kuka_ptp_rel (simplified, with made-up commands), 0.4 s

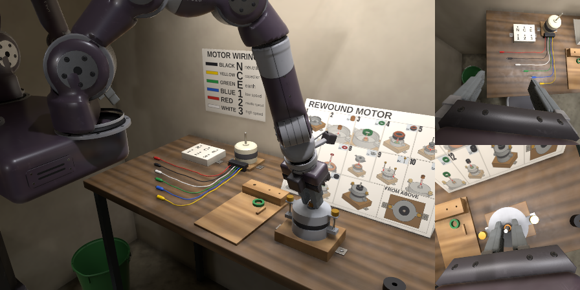R joints 40 43 43 77 107 13 44, 439 -447 117, 40 -5 -92, -16 -99 -1, 21. L joints 22 5 36 124 118 19 30, 402 256 293, 48 -11 -87, -22 -98 1, 94. Torso joints 878. Base. Camera -279 -745 571, 72 58 -37, 61 -79 -5

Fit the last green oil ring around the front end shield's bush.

R: PTP_REL {A1 -0.30, A2 -2.84, A3 -3.23, A4 5.35, A5 -2.56, A6 -0.28, A7 2.91}
L: PTP_REL {A1 0.05, A2 -0.03, A3 0.04, A4 0.02, A5 0.00, A6 0.04, A7 -0.05}
